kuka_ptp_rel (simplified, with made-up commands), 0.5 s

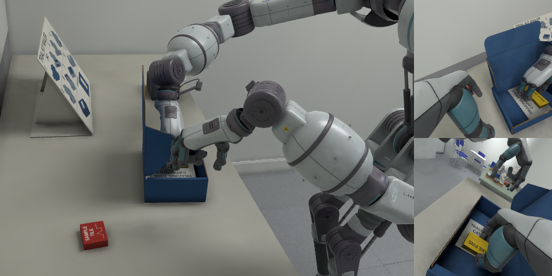R joints 85 25 -85 81 93 -52 -43, 702 83 38, 0 0 -100, 0 100 0, 37, tips 22 28 153, 30 85 154, 6 85 154. L joints 34 42 -7 116 46 -80 31, 662 306 165, -1 -28 -96, -100 -2 1, 53, tips 21 -8 153, 21 -108 155, 9 -54 93. Torso joints 509. Base. Camera 819 1204 772, -16 -85 -50, -99 13 10

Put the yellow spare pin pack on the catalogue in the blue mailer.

R: PTP_REL {A1 3.60, A2 1.60, A3 0.34, A4 4.01, A5 0.62, A6 -1.93, A7 4.46}
R: GRIP(45.3)
R: SET_thumb({thumb_x -0.1, thumb_y -7.5, thumb_z 0.2})
R: SET_index({index_x 0.1, index_y 7.1, index_z 0.2})
R: SET_middle({middle_x -0.1, middle_y 7.0, middle_z 0.2})
L: PTP_REL {A1 12.32, A2 -1.81, A3 -8.74, A4 -15.21, A5 -9.55, A6 -0.29, A7 -4.86}
L: GRIP(55.2)
